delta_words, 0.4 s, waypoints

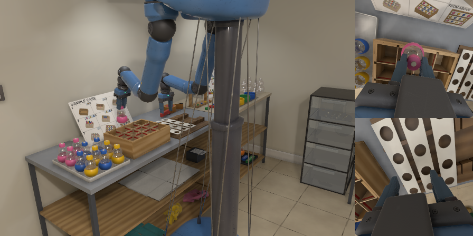R -92 590 1948, 0 100 0, 74 0 68, 68. L -359 501 1755, -20 97 16, 61 0 79, 29. Base. Camera 740, -1 32 95, 100 3 0

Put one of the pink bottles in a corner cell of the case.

R right 0 L right 107 down 14 away 86 cw 1 close 2 B500500500
